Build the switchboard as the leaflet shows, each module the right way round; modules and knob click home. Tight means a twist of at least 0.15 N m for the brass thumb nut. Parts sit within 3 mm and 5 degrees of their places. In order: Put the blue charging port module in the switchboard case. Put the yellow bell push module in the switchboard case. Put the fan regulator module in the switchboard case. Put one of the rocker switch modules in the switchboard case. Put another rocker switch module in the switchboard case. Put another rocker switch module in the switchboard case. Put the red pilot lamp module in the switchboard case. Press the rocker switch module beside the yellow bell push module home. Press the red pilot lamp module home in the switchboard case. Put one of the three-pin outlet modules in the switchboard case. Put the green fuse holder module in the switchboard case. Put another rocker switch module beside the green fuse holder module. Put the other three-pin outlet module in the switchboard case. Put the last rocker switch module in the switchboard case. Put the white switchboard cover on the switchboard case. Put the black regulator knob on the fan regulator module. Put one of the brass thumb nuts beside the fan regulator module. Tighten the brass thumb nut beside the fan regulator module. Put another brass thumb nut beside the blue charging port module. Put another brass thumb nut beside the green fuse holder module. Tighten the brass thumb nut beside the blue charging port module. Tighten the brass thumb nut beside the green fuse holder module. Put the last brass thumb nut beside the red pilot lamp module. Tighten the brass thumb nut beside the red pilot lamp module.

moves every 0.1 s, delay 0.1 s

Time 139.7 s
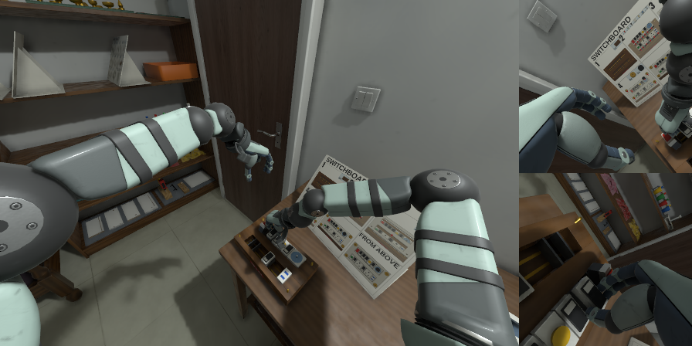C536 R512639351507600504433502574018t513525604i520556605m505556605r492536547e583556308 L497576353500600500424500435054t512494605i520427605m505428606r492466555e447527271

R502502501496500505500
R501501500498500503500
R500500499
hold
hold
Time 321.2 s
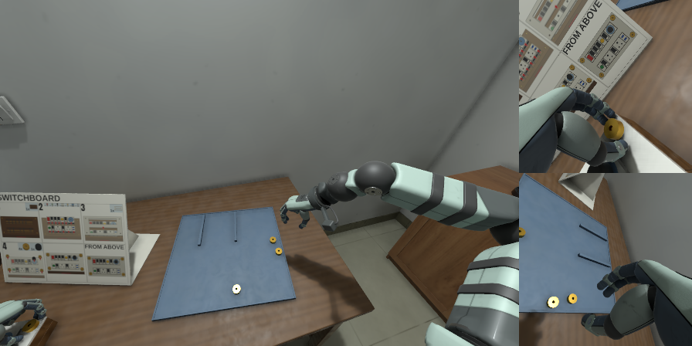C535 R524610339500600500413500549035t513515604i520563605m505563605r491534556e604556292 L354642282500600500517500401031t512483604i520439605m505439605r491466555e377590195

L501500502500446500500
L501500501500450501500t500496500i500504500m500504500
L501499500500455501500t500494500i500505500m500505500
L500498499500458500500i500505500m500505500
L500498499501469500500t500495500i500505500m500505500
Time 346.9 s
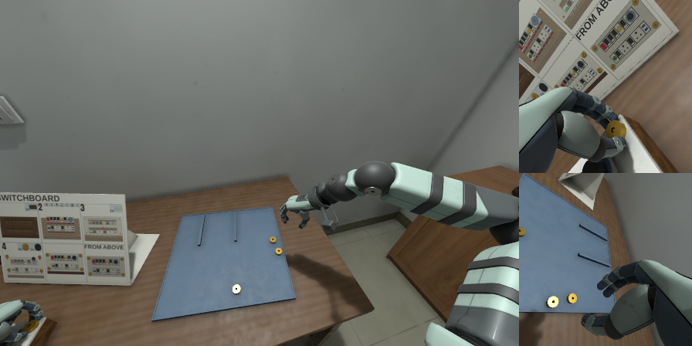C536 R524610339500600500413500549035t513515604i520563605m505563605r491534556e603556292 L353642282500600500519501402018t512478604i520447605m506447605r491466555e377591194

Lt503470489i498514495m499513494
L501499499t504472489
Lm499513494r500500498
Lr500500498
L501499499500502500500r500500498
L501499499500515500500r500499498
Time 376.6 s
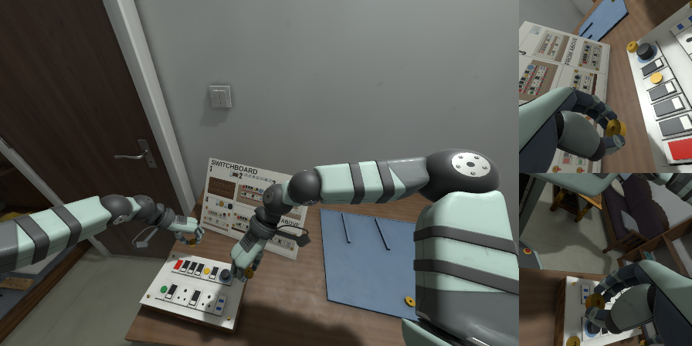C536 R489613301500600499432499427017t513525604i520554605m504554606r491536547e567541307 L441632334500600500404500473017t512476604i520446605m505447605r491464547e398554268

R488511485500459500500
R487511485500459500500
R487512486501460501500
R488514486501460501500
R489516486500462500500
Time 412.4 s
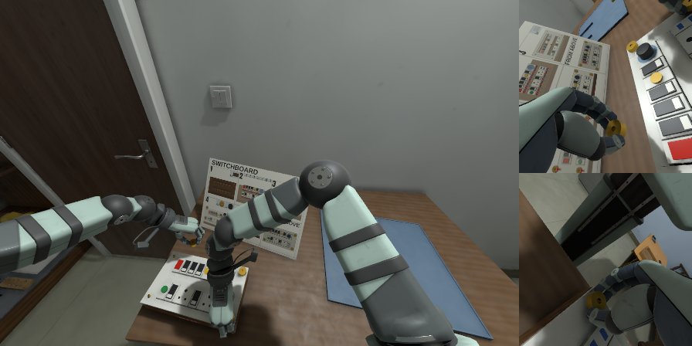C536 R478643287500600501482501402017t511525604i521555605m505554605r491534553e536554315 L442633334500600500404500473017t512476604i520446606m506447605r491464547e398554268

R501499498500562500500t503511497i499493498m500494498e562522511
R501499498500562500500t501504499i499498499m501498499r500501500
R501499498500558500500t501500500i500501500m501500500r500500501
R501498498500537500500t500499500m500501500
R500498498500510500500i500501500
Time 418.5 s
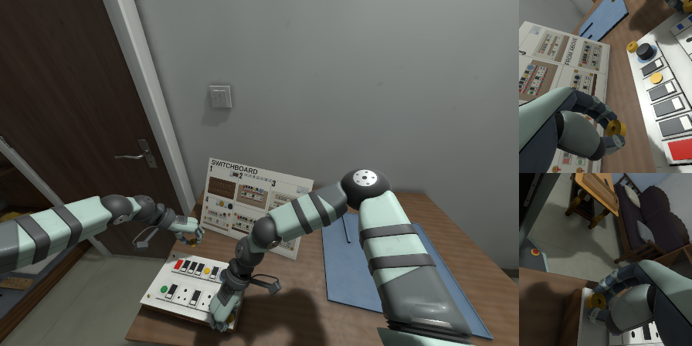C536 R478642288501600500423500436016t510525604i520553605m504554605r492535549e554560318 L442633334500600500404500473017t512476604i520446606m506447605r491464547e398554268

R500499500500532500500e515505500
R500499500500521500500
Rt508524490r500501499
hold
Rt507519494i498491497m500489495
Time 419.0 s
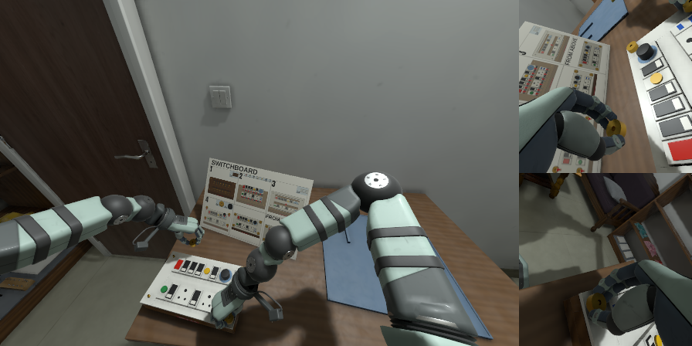C536 R478642288500600499408500462015t509525603i520552605m504554605r491536547e558561318 L442633334500600500404500473017t512476604i520446606m506447605r491464547e398554268

Rt502507498i499497499m500496498
Rt499500500i500501500m500501500r500499501
Rt499499500
Rt500499500i500501500m500501500
Rm500501500
Rt500497500i499502500m500503500
Rt502494500i499506500m500507500r500499502
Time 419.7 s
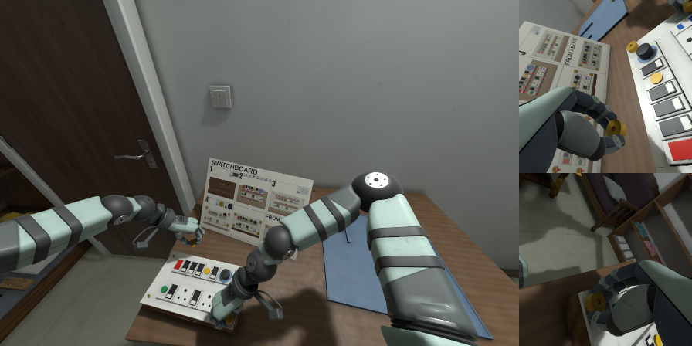C536 R478642288500600499408500462020t508523604i521555605m504556605r491535548e558561318 L442633334500600500404500473017t512476604i520446606m506447605r491464547e398554268

Rt503494501i499507500m501508500r500499504
Rt504496501m501508500r500499505
Ri500502500m502507501r500499505
Rt502500500r500500504
Ri500499500m500499500
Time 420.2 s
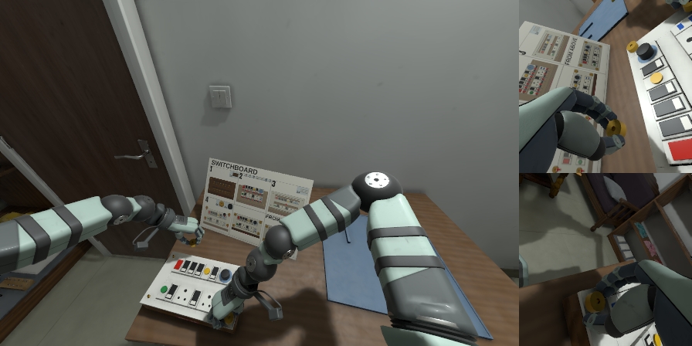C536 R478642288500600500408500462033t512517605i520562605m506564605r492534554e558561318 L442633334500600500404500473017t512476604i520446606m506447605r491464547e398554268

Rm500497500
hold
Rm500498500
hold
R501500499501497500500
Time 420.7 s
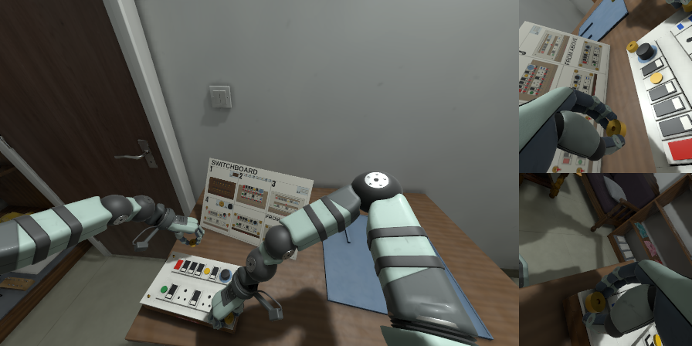C536 R478642288500600500408500462031t512517604i520561605m506561605r492534555e558561318 L442633334500600500404500473017t512476604i520446606m506447605r491464547e398554268

R501500499501478500500
R500500499501457500500t500501500i500498500m500498500
R500500500500446501500t500505500i500495500m500495500
R500500500500448501500i500494500m500495500e460491498
R500499499500468500500i500494500m500495500
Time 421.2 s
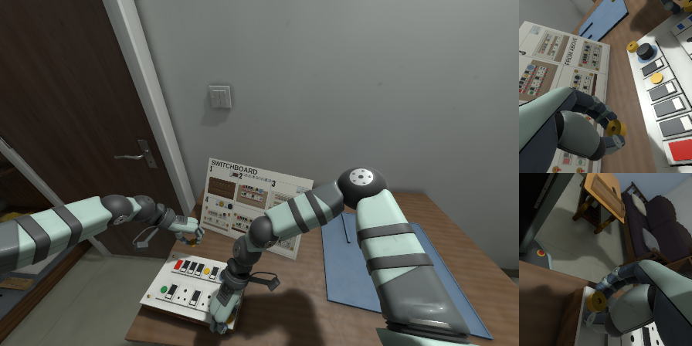C536 R478643288500600501453500412024t513521604i520558606m506557605r492534555e546558318 L442633334500600500404500473017t512476604i520446606m506447605r491464547e398554268

R501499498500487500500t500504500i500499500m500495500
Rt500504500m500495500
Rt500504500m500499500
Rt501508498i499493499m500495498
Rt502518494i498487497m499490495r500500498
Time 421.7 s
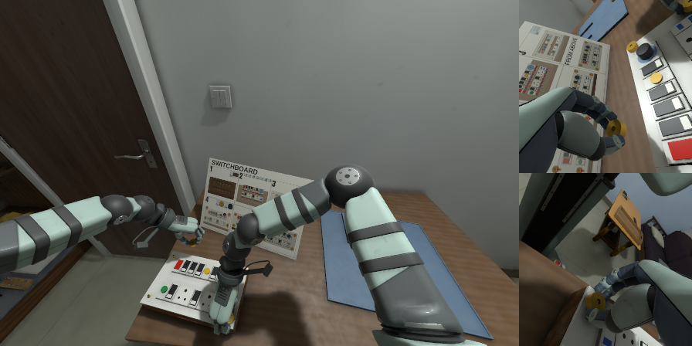C536 R478642287499600501464500407019t512524605i520557606m505555606r492534555e543557317 L442633334500600500404500473017t512476604i520446606m506447605r491464547e398554268

R501500499t503526489i498483495m499485493
Rr500500498
Rt503519493i498488496m500488495r500500498
Ri498489497r500500498
Rr500500498
R501500500500503500500m500489496r500500498
R502500499500515500500
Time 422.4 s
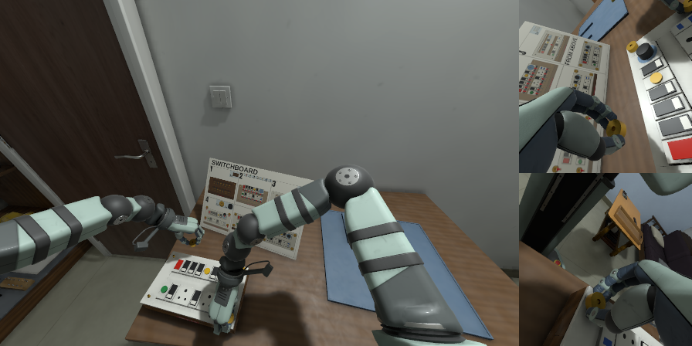C536 R478643287500600500462500407016t513525604i521554606m505554605r492534551e543557317 L442633334500600500404500473017t512476604i520446606m506447605r491464547e398554268

R502500499500528500500t502520493i497489496m499488495r500500498
R501500499500536500500t503519493m499489495r500501498
R501499499500537500500t506520493i497489496m499488495
R501499500500537500500t509523492i498488496m500487495r500501498e523509500
R500499500500534500500t512525490i498487495m499485493
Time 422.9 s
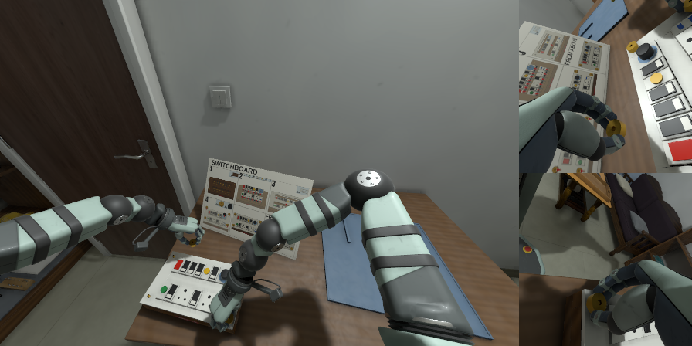C536 R478643287500600500417500444015t506526603i520552605m506554605r492535548e556561318 L442633334500600500404500473017t512476604i520446606m506447605r491464547e398554268

R501499500500522500500t513526489i497487495m499484492r500501498
R501499500501509500500t515526489
Rm499483492
Rt514520493i498491497m499487494
Rt505507499i500497499m499496499
Rt500499500i501500500m499500500
Ri500501500m499501500
Rt501499500
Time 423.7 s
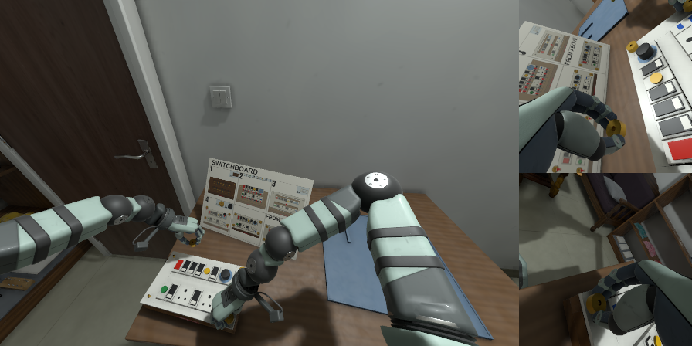C536 R478642287500600500408500462017t503525603i522553605m506556606r492536547e558561318 L442633334500600500404500473017t512476604i520446606m506447605r491464547e398554268

Rt501499500i499501500m500501500
Rt501497500i499503500m500502500
Rt504492500i499507499m500506499r500499503
Rt506493501i499509499m500507499r500499504
Rt507495501m500503499r500499504
Rt505498501i499503500r500499505
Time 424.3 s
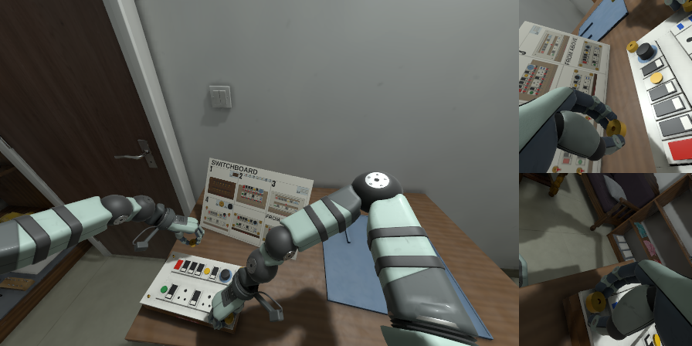C536 R478642288500600501408500462032t508518604i520562605m506563605r492535550e558561318 L442633334500600500404500473017t512476604i520446606m506447605r491464547e398554268

Rt504500501i500499501r500499504
Rr500499504
hold
Rt501500500
Rr500500501
hold
R500500499500489500500
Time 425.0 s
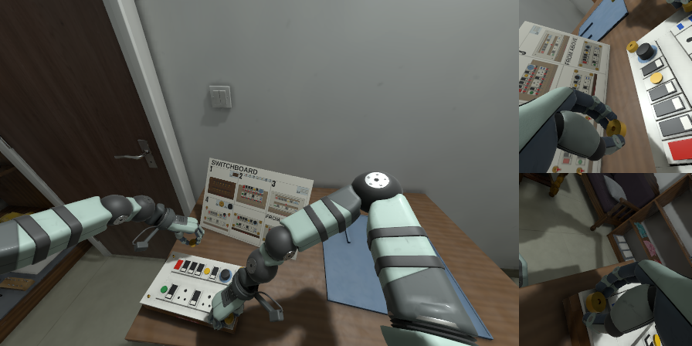C536 R478642288500600501408500462031t513518605i520561606m506562605r492534555e558561318 L442633334500600500404500473017t512476604i520446606m506447605r491464547e398554268

R500500500499470499500
R500500500499455499500t500504500i500496500m499497500
R499499500500450500500t500505500i500494500m499495500e465493500
R499499499500461501500t500505500
R500499499500480501500t500505500i500499500m500496500
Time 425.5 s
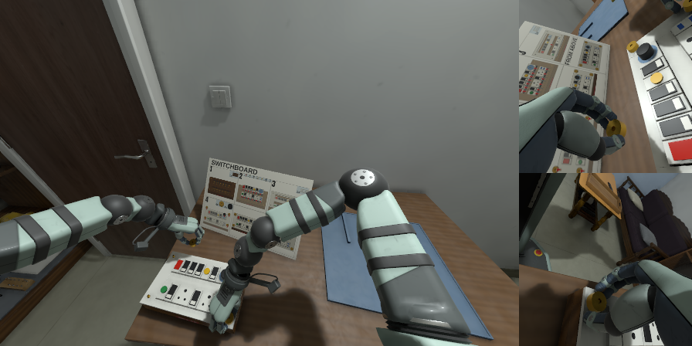C536 R478642288501600501448501415024t513521605i520557606m505558605r492534555e546558318 L442633334500600500404500473017t512476604i520446606m506447605r491464547e398554268

R502499499500495500500t500504500m500496500
Rt500499500m500496501
Rm500496501
R501500499500500500500t501507498i499495499m500498499
Rt501517495i498490497m500494496r500500498
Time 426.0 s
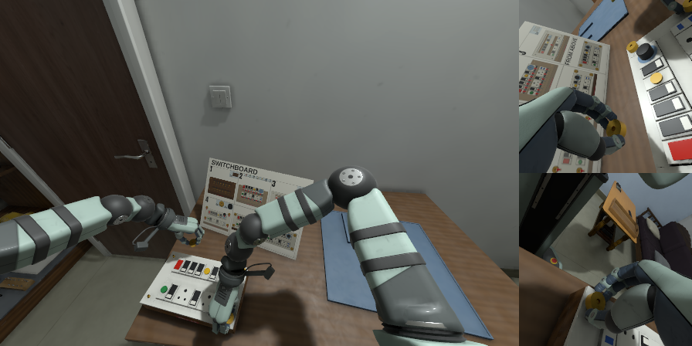C536 R478642287500600500457500410021t513522605i520557606m505555606r492534555e545558318 L442633334500600500404500473017t512476604i520446606m506447605r491464547e398554268

Rt502523492i498488496m500491495
Rt502520493i499490497m500492496r500500497
hold
Rt502518494r500500498
Rr500500498
R501500499500507500500
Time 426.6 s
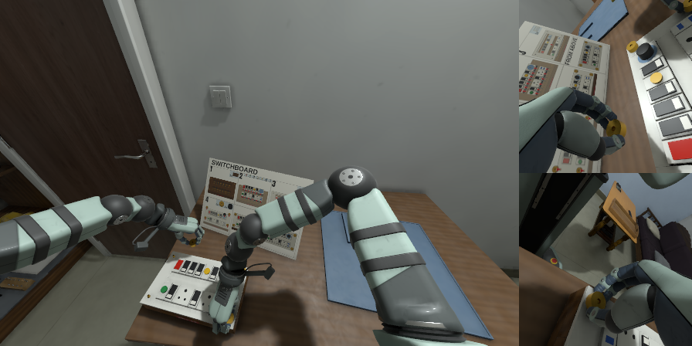C536 R478642288500600500457500410017t513525604i521555605m505554605r492534552e545558318 L442633334500600500404500473017t512476604i520446606m506447605r491464547e398554268

R501500499500520500500r500500498
R501499499500530500500
R501499499500533500500m500492497r500500498
R500499499500534500500
R500499499501534500500t508520493i498490497m499490497r500501498
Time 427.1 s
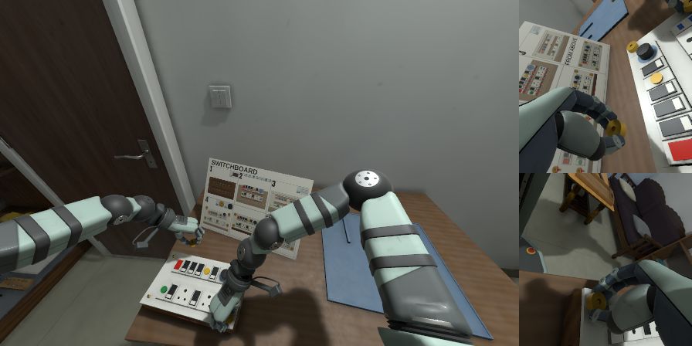C536 R478642288501600500419500441015t507526603i521554605m506554605r492534549e555561318 L442633334500600500404500473017t512476604i520446606m506447605r491464547e398554268

R500499499500526500500t510523491i497489496m499489495e511505500
R500499499500514500500t513525490i497489496m499487495
Ri497489496m499487494r500501499
Rt514525489
Rt508513496i499494498m500494497
Rt499500500i500499500m501500500r500499501
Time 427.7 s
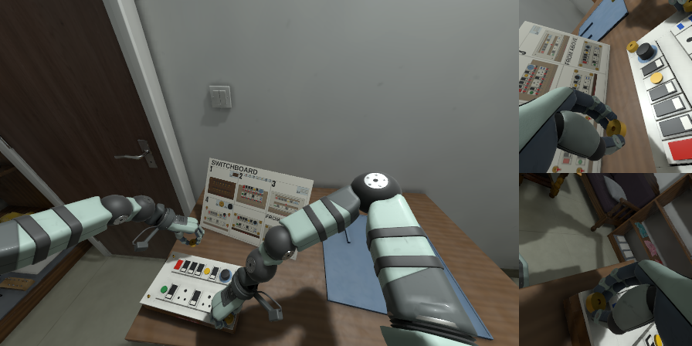C536 R478643288501600500408500462014t506527603i521553605m504554605r492536547e558562318 L442633334500600500404500473017t512476604i520446606m506447605r491464547e398554268

Rt500499500i500501500m501501500
Rt500499500m500501500
Ri499501500m500501500
Rt501499500i500501500m500501500
Rt502495500i500505500m500505500
Rt505492501i500508500m500506500r500500503
Rt507493501i499507500m500504500r500499505
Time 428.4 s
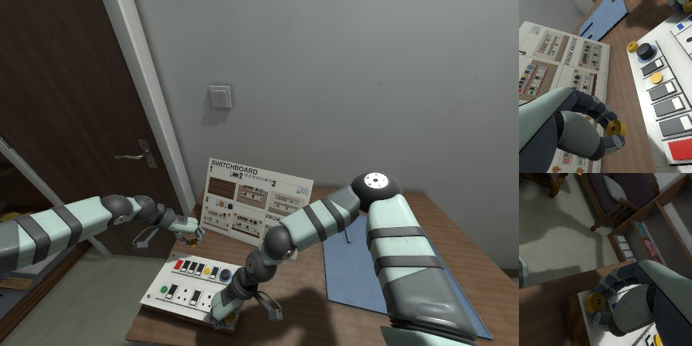C536 R478642288500600500407500462023t506522603i521557605m505558605r492534548e558562318 L442633334500600500404500473017t512476604i520446606m506447605r491464547e398554268

Rt505496501i499503500
Rt503499500r500500504
Rt502500500r500500503
hold
hold
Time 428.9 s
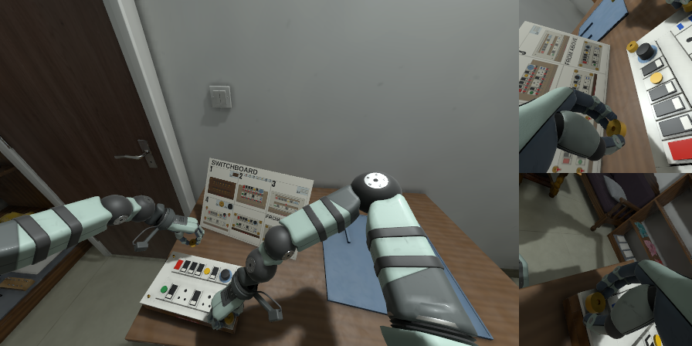C536 R478642288500600500407500462031t512517604i520562605m505561605r492534555e558562318 L442633334500600500404500473017t512476604i520446606m506447605r491464547e398554268

R501500500500478500500
R501500500500455501500t500501500m500499500
R500500500500445501500t500504500i500496500m500496500
R500500499500449501500e457490497
R500499499500467500500t500504500m500496500
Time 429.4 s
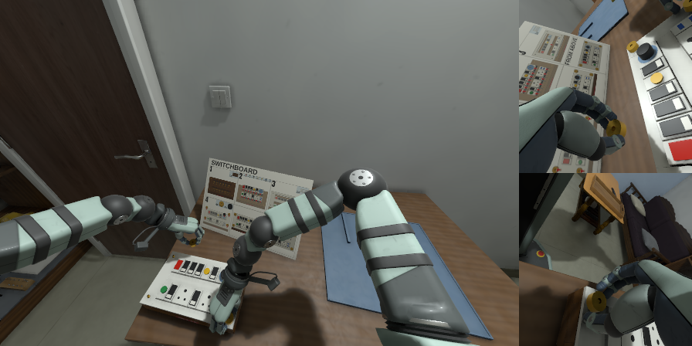C536 R478643288500600500453500412026t513520604i520559605m505558605r492534555e546558318 L442633334500600500404500473017t512476604i520446606m506447605r491464547e398554268

Rt500504500i500496500m500496500
R502499499500498500500i500496500m500496500
Rt500503500m500496500
Rt500501500i500501500m500501500
Rt501509498i499496499m500495498r500500499
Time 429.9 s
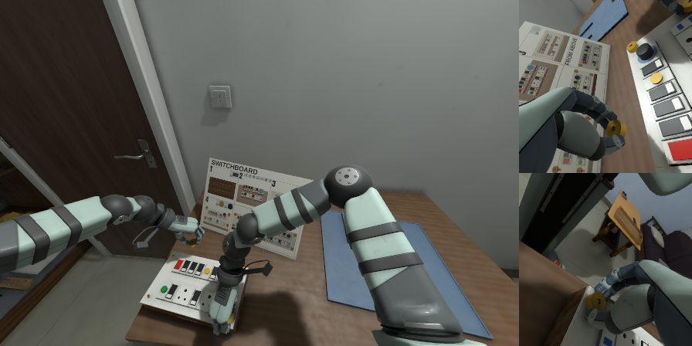C536 R478642288500600500463500407020t513523604i520556605m505556606r492534555e543557317 L442633334500600500404500473017t512476604i520446606m506447605r491464547e398554268

Rt502519494i499491498m500490496r500500498
Rt503526490i498486496m499486494
Rr500500497
Rt502525490i498486496m499485494
Ri498486495r500500498
R501499499500502500500r500500498
R501499499500515500500t502525489r500500498
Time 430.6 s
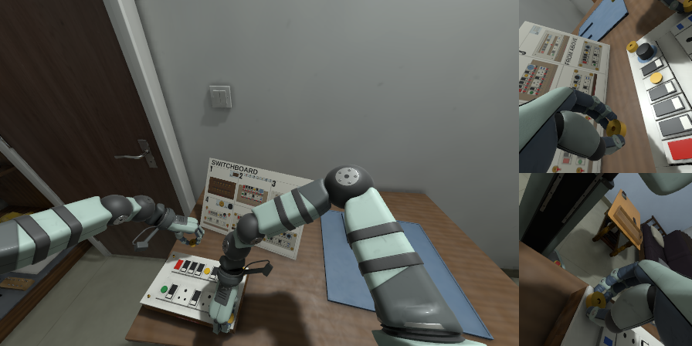C536 R478642288500600500462500407016t513525604i520554605m504553605r492534551e543557317 L442633334500600500404500473017t512476604i520446606m506447605r491464547e398554268

R501499499501529500500
R501499499501536500500i498488496r500501498e532512503
R500499500500536500500
R500499500500537500500t509525490r500501498
R499499500501535500500
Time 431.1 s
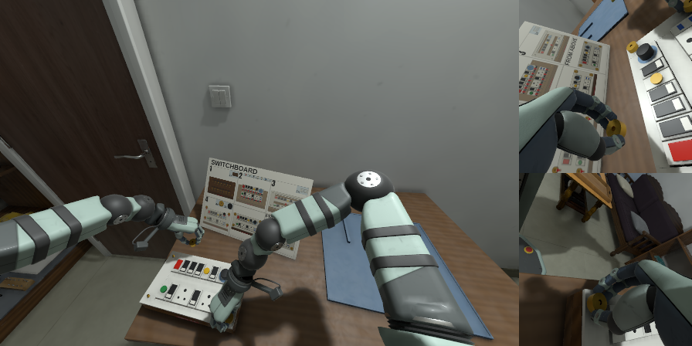C536 R478642288500600500417500444014t506527603i521553605m504554605r492535548e556561318 L442632334500600500404500473017t512476604i520446606m506447605r491464547e398554268

R500499500500523500500
Rt514524490i497488495m500486493r500501499
hold
Rt512518494i497490497m500490496
Rt504506499i499497499m500497499
Rt499500500i500500501m499500500r500499501
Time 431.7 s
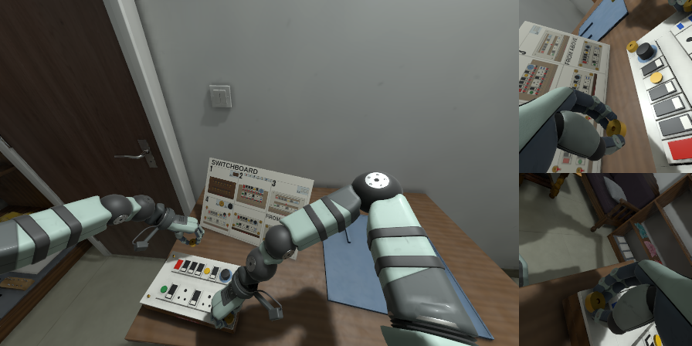C536 R478642288500600500408500461013t505527603i521553605m504553605r492536547e559561318 L442632334500600500404500473017t512476604i520446606m506447605r491464547e398554268

R502499498501501500500t500499500i500501500m500501500
Rm500501500
R501499499t501499500i500501500m500501500
Rt501497500i500503500m500502500
Rt503492500i499507499m500507499r500500502
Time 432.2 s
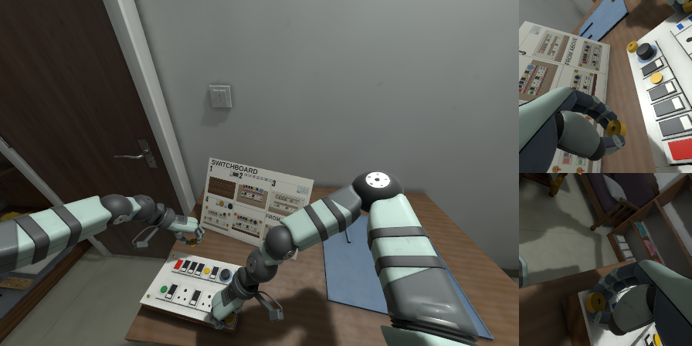C536 R478642288500600500407500462018t504525603i522556605m504556605r492535548e558561318 L442632334500600500404500473017t512476604i520446606m506447605r491464547e398554268

Rt506491501i499507500m501508500r500499504
Rt506494501i499504500m501509500r500499505
Rt505498501m501506500r500499505
Rm501500500
Rm500497500r500500502
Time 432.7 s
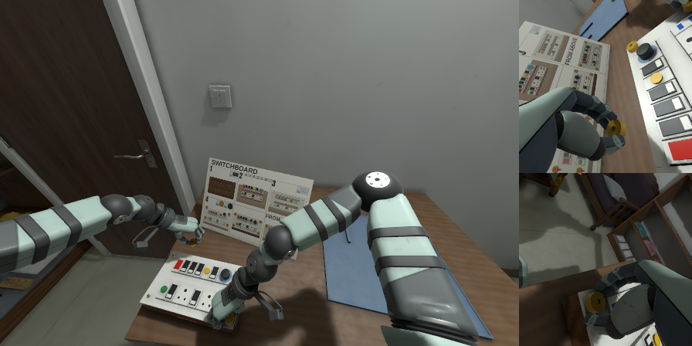C536 R478642288500600500407500462033t511517604i520562605m505565605r492533554e558561318 L442632334500600500404500473017t512476604i520446606m506447605r491464547e398554268

Rt501500500r500500501
Rr500500501
R501500499500496500500
R500500499500479500500
R500501499500461500500t501501500i499498500m500499500e482500502
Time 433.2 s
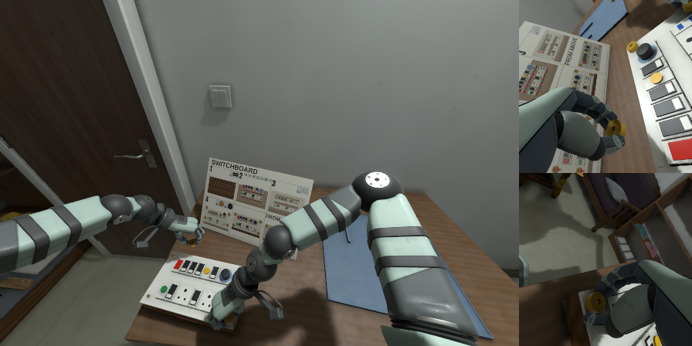C536 R478642288500600500413500451031t512518604i520562605m505561605r492533555e557561318 L442632334500600500404500473017t512476604i520446606m506447605r491464547e398554268

R500500500500452500500t501504500i499495500m500495500
R500500500499453500500
R500499499499469500500t500504500i500495500m500495500
Rt500504500i501500500m500495500
Ri500501500m500495500
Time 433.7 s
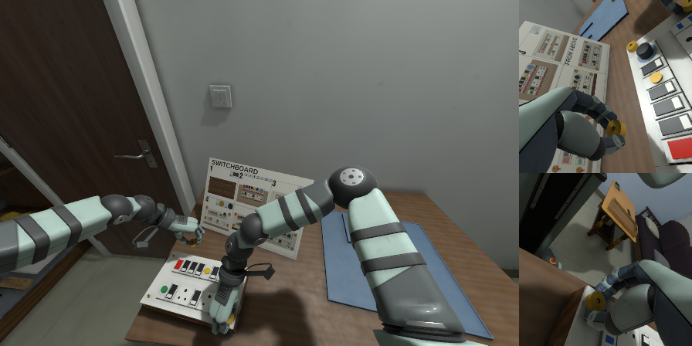C536 R478642287501600500457500410022t513522604i520557605m505556605r492533555e545558318 L442633334500600500404500473017t512476604i520446606m506447605r491464547e399554268

Rt500504500m500495500
Rt500504499i499496499m500498499
Rt501513496i499491498m500493496r500501498
Rt502522492i499487497m500489495r500500497
Rm500489495
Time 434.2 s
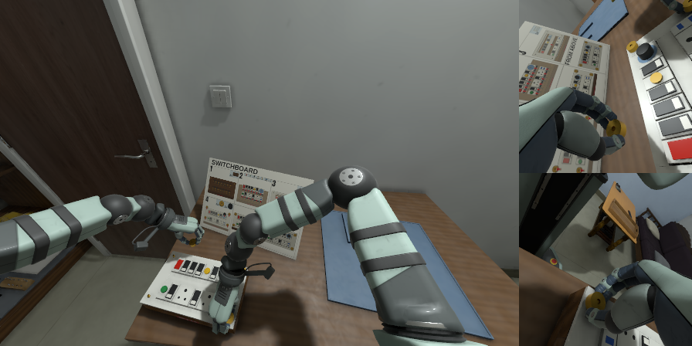C536 R478642287501600500456500410017t513525604i520555605m505554605r492534554e545558318 L442632334500600500404500473017t512476604i520446606m506447605r491464547e398554268

Rt502517494i499492498m500491496r500500498
Rt502518494i499492497m499490496r500500498
Rt502516494m499491496r500500498
R501499499500502501500r500500498
R501499499501513501500i498492498r500500498
R501499499501525500500
R501499499500532500500t502516495r500501498
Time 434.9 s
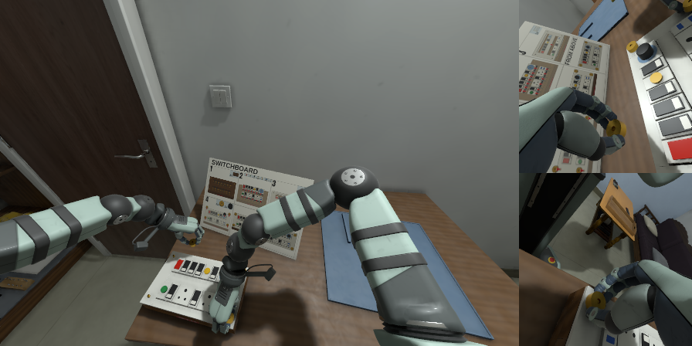C536 R478642287500600500445500416016t512525604i520555605m504553604r492534550e550559318 L442632334500600500404500473017t512476604i520446606m506447605r491464547e398554268

R501499499500534500500t504517494i498491497e524510501
R501499499500534500500t506520493i498490497m500491496r500501498
R501499499500531500500t508522491i498489496m500489495r500501499
R501499499500520500500t510523491i498489496m500488495r500501499
R501499500500509500500t512523491
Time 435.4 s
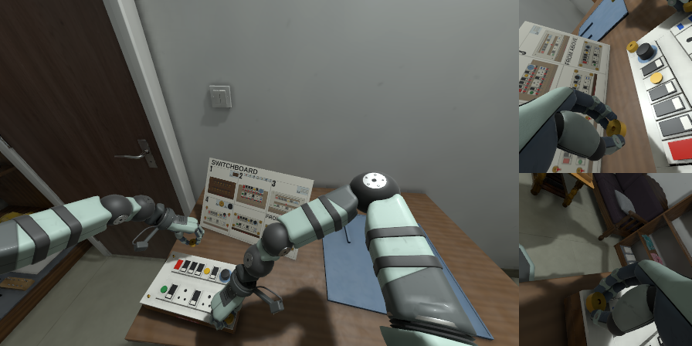C536 R478642287500600500409500459014t506526603i520553604m505554604r492535547e558562318 L442632334500600500404500473017t512476604i520446606m506447605r491464547e398554268

Rt514523491
Rt511518494i499492498m500490496
Rt504506499i499497499m500497499
Rt500499500i499500500m499500500
Ri499501500m499500500
Rt500499500m500501500
Rt501499500i500501500
Rt501497500i500502500m500503500
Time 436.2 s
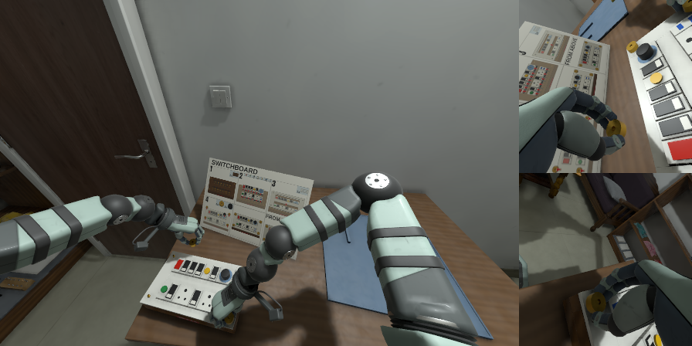C536 R478642288500600500407500462018t505525603i520555605m505556605r492536547e559562318 L442633334500600500404500473017t512476604i520446606m506447605r491464547e398554268

Rt503493501i500506500m500505500r500499502
Rt505494501i500507500m500506500r500499504
Rt505495501i500506500m500507500r500499504
Rt505498501i500502500m500506500r500499505
Ri500499500m500505500r500499504
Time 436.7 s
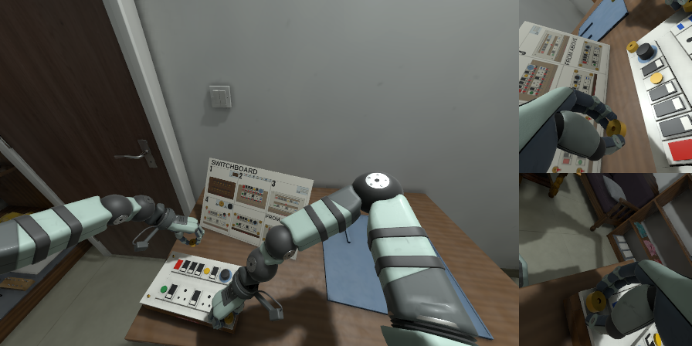C536 R478642288500600500407500462032t510518604i520563605m505563605r492534551e559562318 L442633334500600500404500473017t512476604i520446606m506447605r491464547e398554268

Rm500499500r500499504
hold
Rm500497500
hold
hold
R500499498501483500500
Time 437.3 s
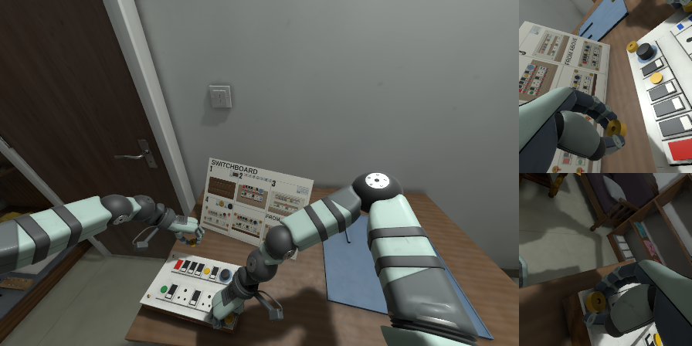C536 R478642288500600500407500462031t512518605i520561605m505562605r492533555e559562318 L442633334500600500404500473017t512476604i520446606m506447605r491464547e398554268

R500499498501465500500
R500499499500458500500e476497501
R500500500500457500500t501502500i500499500
R500500500500458501500t501505500i500496500m500496500
R501499500500461501500
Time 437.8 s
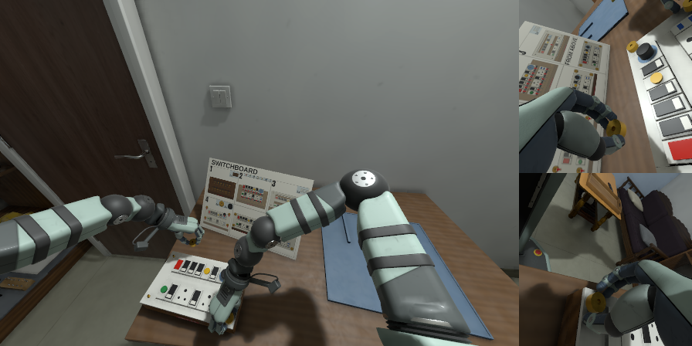C536 R478642287500600501447500415030t512518605i520561605m505562605r492533555e546558318 L442633334500600500404500473017t512476604i520446606m506447605r491464547e398554268

R501499499500475500500t500505500i500496500
R501499499500490500500t500504500i500496500m500496500
Rt500504500i500496500m500496500
R501500499500500500500t500499500
R501500499i500501500
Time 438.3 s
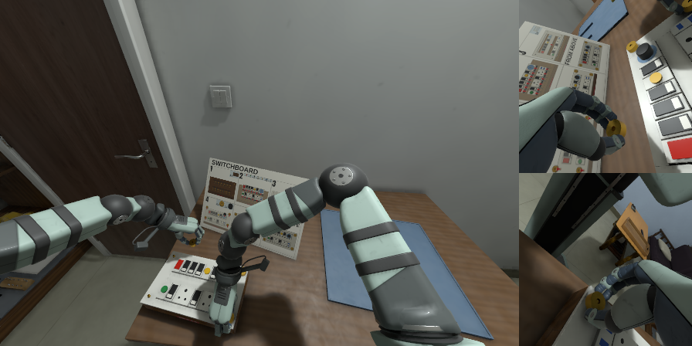C536 R478642288499600500475500403020t513523605i520556605m505556605r492533555e539556316 L442633334500600500404500473017t512476604i520446606m506447605r491464547e398554268

Rt501511497i499496499m500497499r500500499
Rt502523492i499491497m500493497r500500498
Rt502526491i499488497m500490496
Rt502523491i499488496r500500497
Rt502523491i498488496m499489495
